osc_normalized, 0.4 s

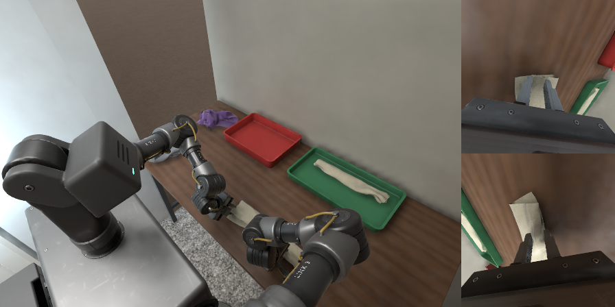R 451 -88 852, 55 0 -84, -84 0 -55, 24. L 449 190 852, 55 0 -83, 83 1 55, 24. Base. Camera 98 -310 1755, 44 58 -68, 73 -67 -9

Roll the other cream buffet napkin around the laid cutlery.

[-0.034, -0.002, 0.097, -0.002, 0.168, 0.000, 0.51, -0.036, -0.001, 0.094, 0.001, 0.173, -0.001, 0.51, 0.000, 0.000, 0.000]
